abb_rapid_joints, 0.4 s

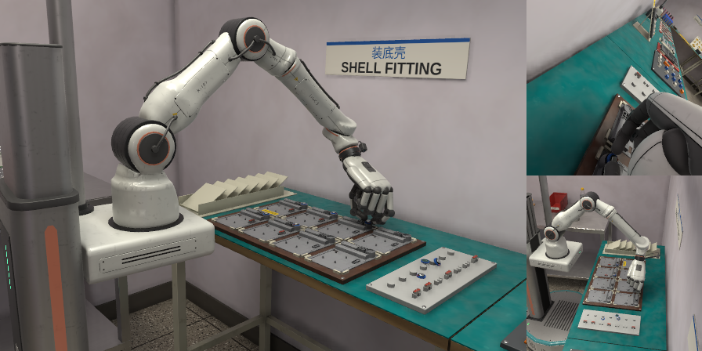R joints 2 42 89 -62 68 88, 670 -143 16, -10 2 -99, 10 -99 -3, 3, tips 25 49 155, 26 83 157, 9 64 89, -14 61 79, -31 59 72. Torso joints 484. Base. Camera -341 -998 456, 58 78 -23, 81 -59 2
MoveAbsJ [1.7,41.6,89.2,-62.2,68.2,88.4], vmax, fine, tool0;
g_MoveTo 3.3;
Set_thumb [24.6,49.0,155.0];
Set_index [25.9,83.4,156.7];
Set_middle [9.0,63.7,89.3];
Set_ring [-14.1,60.8,79.2];
Set_little [-31.1,59.1,71.8];
Set_torso [484.1];
Set_base [0.0,0.0,0.0];

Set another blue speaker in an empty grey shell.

MoveAbsJ [1.2,40.6,89.7,-62.0,68.7,88.3], vmax, fine, tool0;
g_MoveTo 11.0;
Set_thumb [24.6,41.8,155.0];
Set_index [25.4,90.7,156.7];
Set_middle [9.0,63.2,94.3];
Set_ring [-14.1,59.3,82.7];
Set_little [-30.6,57.6,74.9];
Set_base [-0.1,0.0,0.0];
